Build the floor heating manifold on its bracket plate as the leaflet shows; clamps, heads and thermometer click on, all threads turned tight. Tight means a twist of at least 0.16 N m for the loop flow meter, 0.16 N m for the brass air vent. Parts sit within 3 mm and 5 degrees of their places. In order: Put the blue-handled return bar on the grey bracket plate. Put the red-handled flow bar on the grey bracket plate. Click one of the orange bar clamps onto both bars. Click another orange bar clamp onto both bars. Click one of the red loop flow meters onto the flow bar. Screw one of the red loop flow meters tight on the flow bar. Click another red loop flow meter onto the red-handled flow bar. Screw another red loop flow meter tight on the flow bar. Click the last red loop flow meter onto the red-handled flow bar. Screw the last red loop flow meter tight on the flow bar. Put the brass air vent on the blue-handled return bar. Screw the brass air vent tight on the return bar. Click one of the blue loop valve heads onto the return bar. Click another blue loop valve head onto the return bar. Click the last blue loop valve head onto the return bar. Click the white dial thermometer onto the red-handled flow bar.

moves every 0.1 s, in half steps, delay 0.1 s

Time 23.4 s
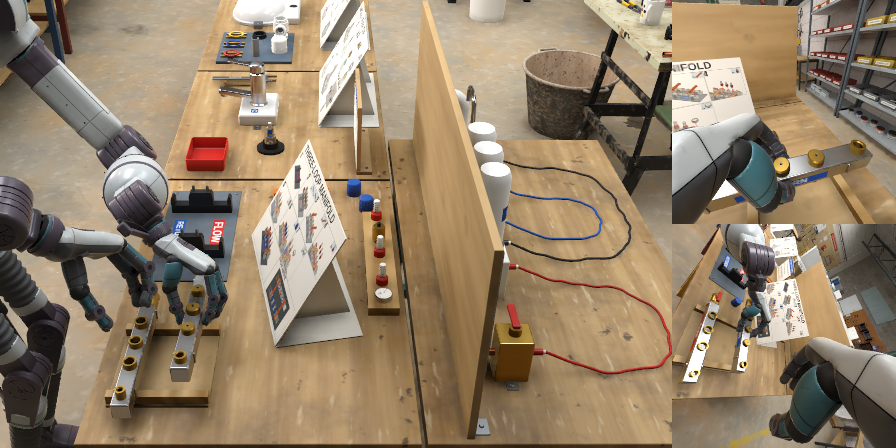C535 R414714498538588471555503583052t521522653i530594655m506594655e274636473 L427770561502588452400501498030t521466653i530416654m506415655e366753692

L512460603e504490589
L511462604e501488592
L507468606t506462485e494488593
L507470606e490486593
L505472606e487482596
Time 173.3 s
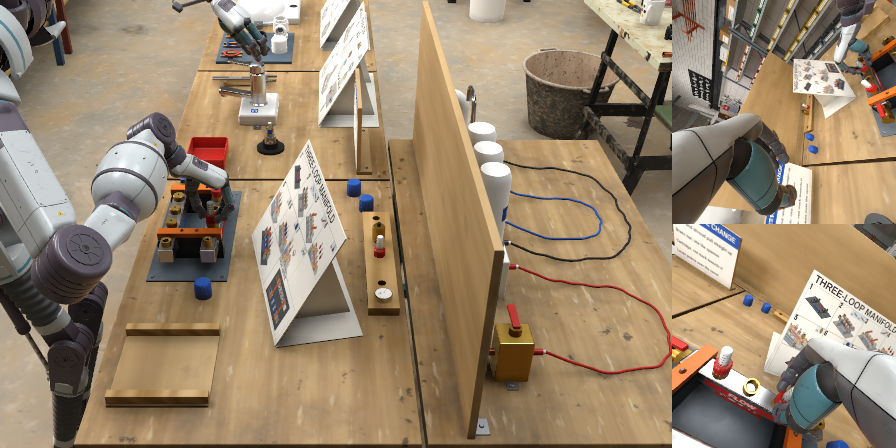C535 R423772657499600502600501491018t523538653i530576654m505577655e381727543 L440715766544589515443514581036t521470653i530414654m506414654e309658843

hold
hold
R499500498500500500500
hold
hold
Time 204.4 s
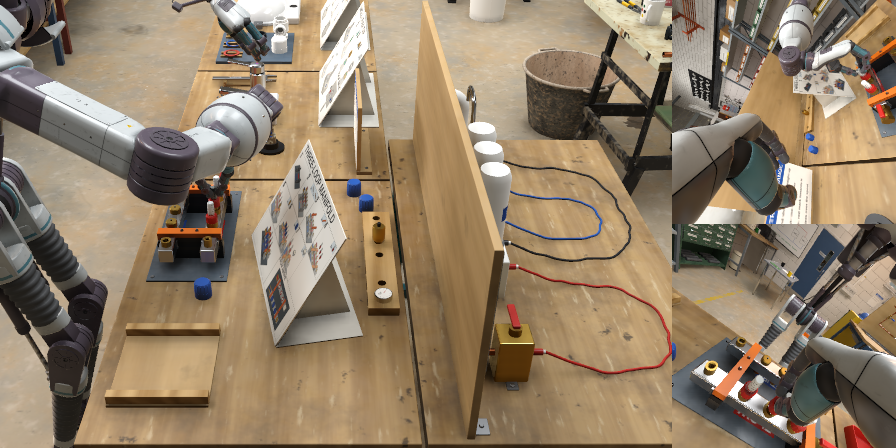C535 R424764669497600506400497497004t521545654i529568655m505572655e420689568 L440714766544589515443515581036t521470653i530414654m506414654e309658843

hold
Rt499507498i500498499m501493497
Rt499508497
Ri500498499
R501504497500508500500
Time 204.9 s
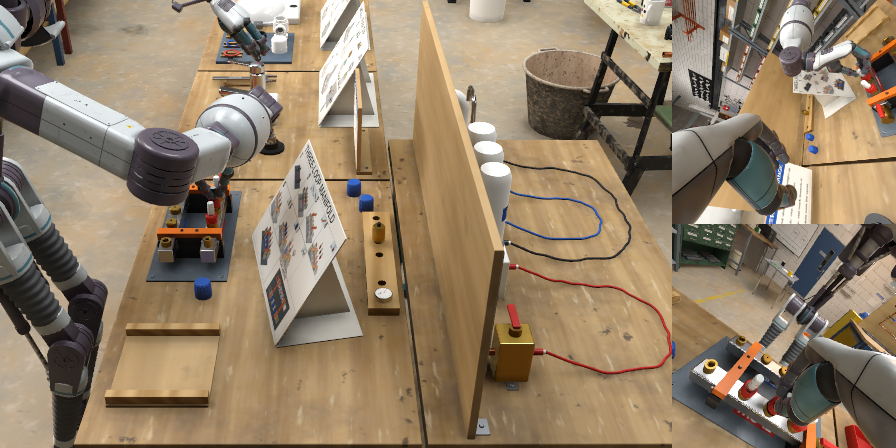C535 R424764669497600507400497497004t521546653i530568654m505572655e420690569 L440715766544589515443515581036t521470653i530414654m506414654e309658843

R498504497500542500500e481500462
R495504496500578500500
R493504497500596500500e446506409
R494504499500600500500
R496502500503598501500e438498412
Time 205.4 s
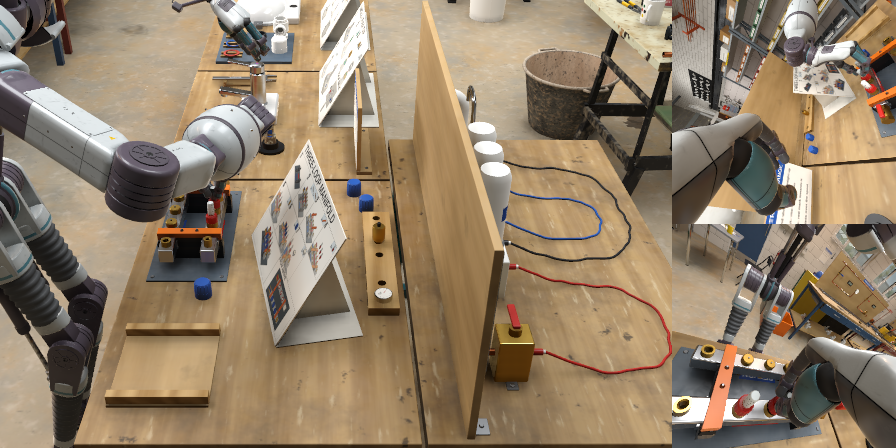C535 R423765669501600506414498550004t520545653i530567654m506572655e413690556 L440714766544589514443515581036t521470653i530414654m506414654e309658843

R496502500503596501500
R496502500503588501500
R497502502504576500500e458490448
R497502502503570498500e460504459
R498502501502568499500
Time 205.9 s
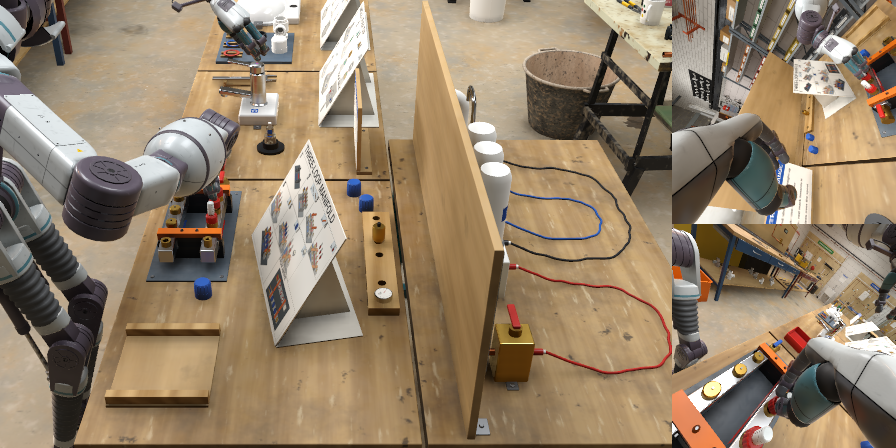C535 R422765670505600504475498597004t521546653i530567654m506572655e400688538 L440714766544589514443515581036t521470653i530414654m506414654e309658843

R498502501502566499500
R499502503502564499500
R499502503502568499500
R499502503500572500500t501508498m501492496
R500500504499578498500
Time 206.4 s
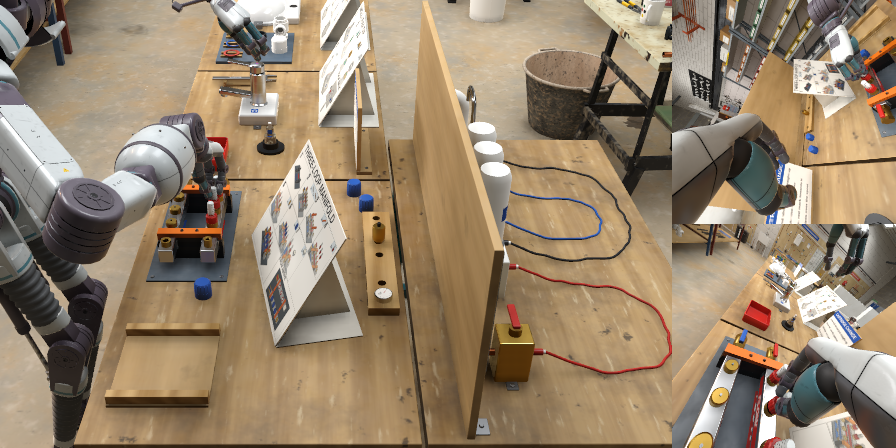C535 R421765671506600500536498593004t521546653i530567654m506573655e392697534 L440714766544589514443515581036t521470653i530414654m506414654e309658843

R500502504499588498500
R503502505499598498500e504594563
R503500505498602497500
R505500504498602497500e523594606
R507500503498600497500
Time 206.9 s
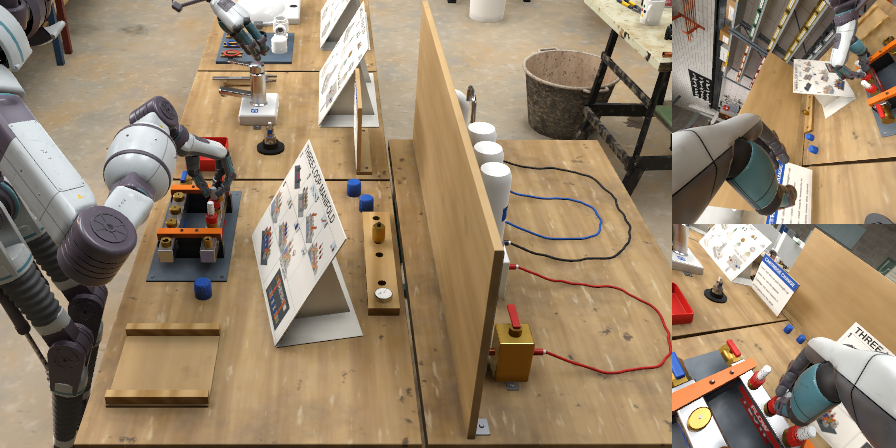C535 R422765672504600496594498535004t521546653i530568654m506573655e391719546 L440714766544589515443515581036t521470653i530414654m506414654e309658843

R506500501496588498500e517576614
R503500501494552499500
R500500500
R499500498497504499500
hold
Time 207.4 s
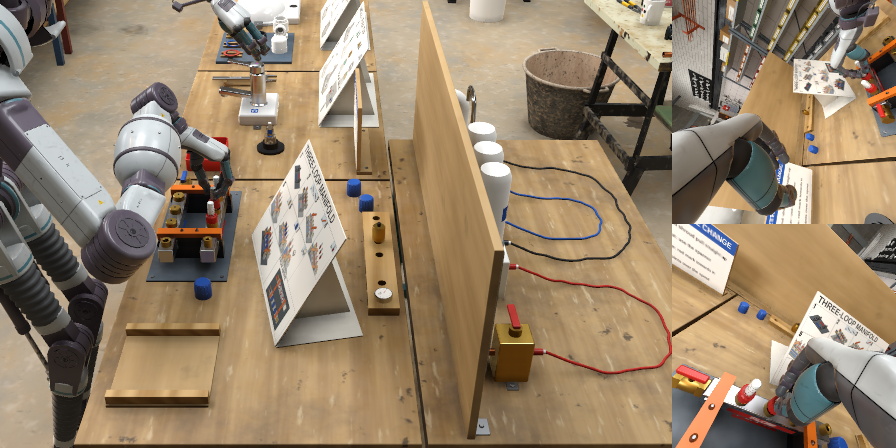C535 R423765672502600493599497486004t522545653i530567654m506572655e394734567 L440714766544589515443515581036t521470653i530414654m506414654e309658843

hold
R500500500500500500500
hold
hold
hold
R499500498500498500500t500506498i500499499m500494497
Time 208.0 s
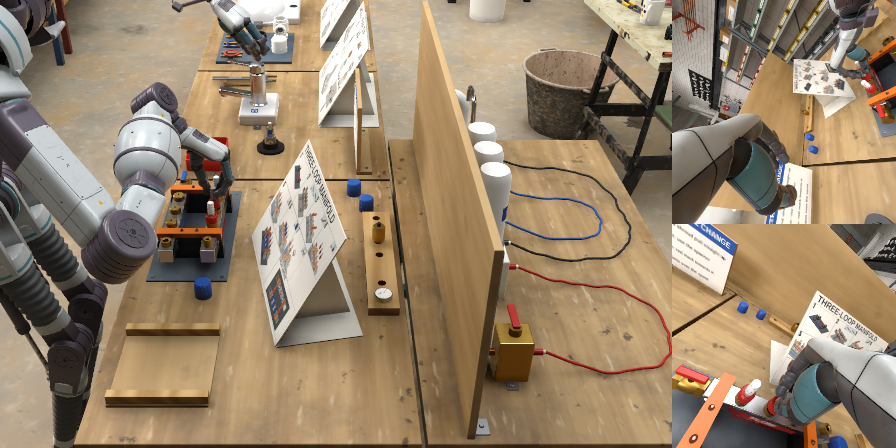C535 R423765672502600493599497485004t522545653i530567654m506572655e394734567 L440714766544589515443515581036t521470653i530414654m506414654e309658843

R499500498497496499500t500502499i500499500m500498499
R499500498497494499500t500499500i500501500m500501500
R499500498500494500500
Rt500499500i500501500m500501500
R499500498500488500500t500499500i500502500m500501500
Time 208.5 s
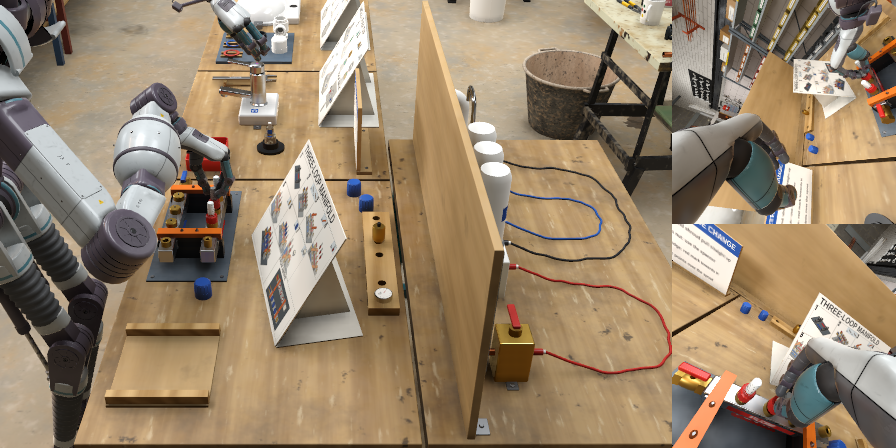C535 R422765672502600493599497489006t522544653i530568654m506574655e394734566 L440715766544589515443515581036t521470653i530414654m506414654e309658843

R499500498500454500500t500497500i500504500m500503500
R498500497503418501500t500493500i500510500m500507499e486426395
R496498493504400502500t500493500i500510500m500508499
R495498492505396504500i500507501m500504500e474400387
R497498495505402504500m500500501e481402408
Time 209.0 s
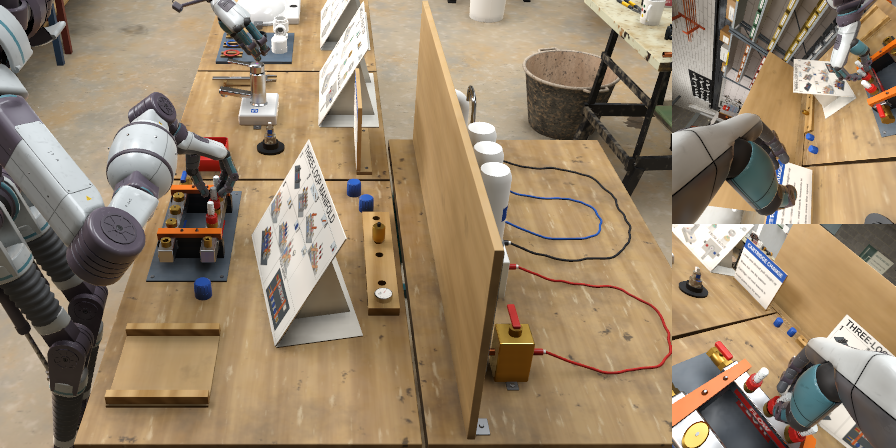C535 R422765672505600493592498539020t522538653i530577654m506580654e392721549 L440715766544589514443515581036t521470653i530414654m506414654e309658843

R500498496505408504500m500498500
R501498497505414504500
R504498495505424504500
R504498495505430504500
R504498495503432505500
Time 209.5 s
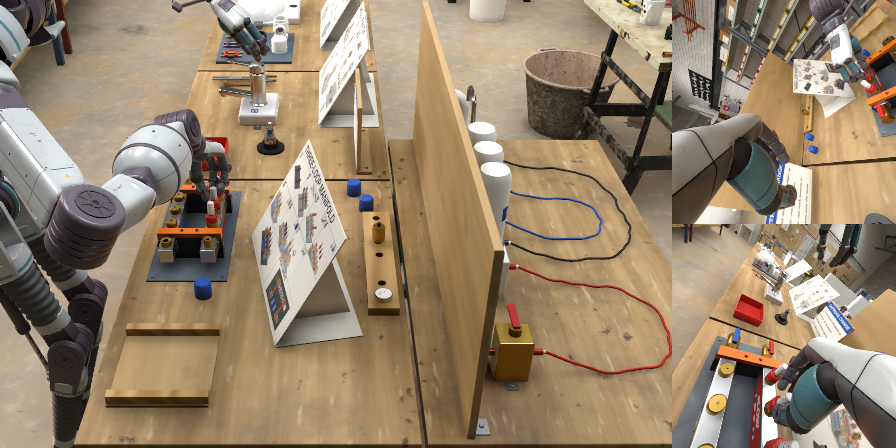C535 R421765671506600498534500594023t522536653i530580655m506580654e392699535 L440715766544589515443515581036t521470653i530414654m506414654e309658843

R503498498502434503500e540444515
R504500500500434504500
R505500497500432504500e540474534
R504498500499426503500e545478545
R504498500499422503500
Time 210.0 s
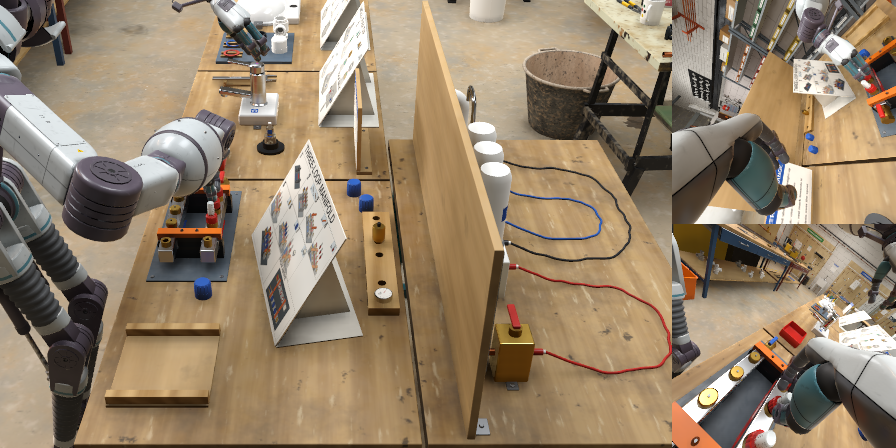C535 R422765670504600502473499596023t522536653i530580655m506580654e401687539 L440714766544589515443514581036t521470653i530414654m506414654e309658843

R504500500498414504500e555502569
R504502500497404502500
R506500501496398500500e566498598
R505498504496396500500
R503498505496396500500e561486608
